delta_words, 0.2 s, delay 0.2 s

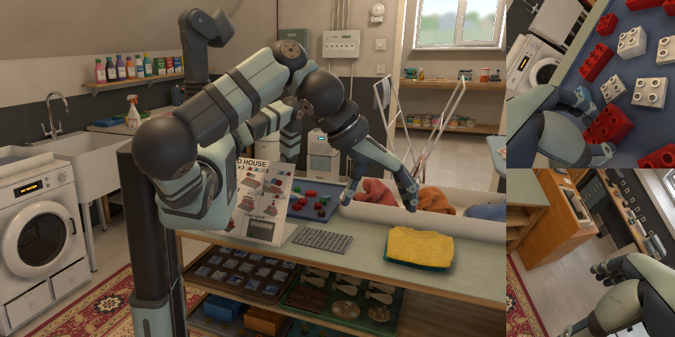R 196 259 600, 0 100 0, 99 0 -12, 81, tips 13 -10 103, 18 89 104, 3 90 105, -11 90 102. L 37 676 1590, -1 100 0, 78 1 -63, 28, tips 13 -17 104, 20 -57 105, 5 -57 105, -8 -34 55. Base. Camera 701, -1 31 95, 100 2 0

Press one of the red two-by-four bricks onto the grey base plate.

R right 0 tipaway 0 L right 0 close 16t501481495i499510497m499508497r500500495 B500500500
